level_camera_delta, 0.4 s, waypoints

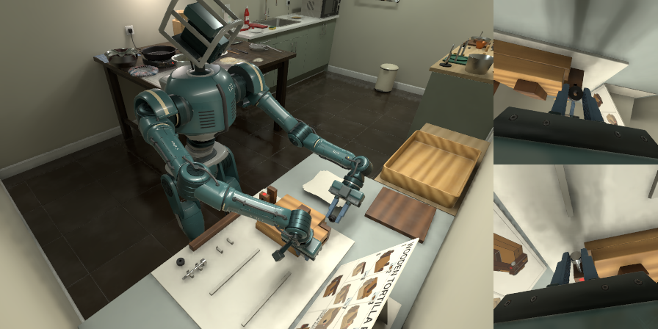R 185 766 572, 22 94 25, -75 0 66, 21. L 311 746 710, -49 69 -54, 73 -1 -68, 26. Base. Camera 824, 0 59 81, 100 -1 0

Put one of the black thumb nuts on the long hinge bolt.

R508500508500500500495 L501501500500499499474 B500500500
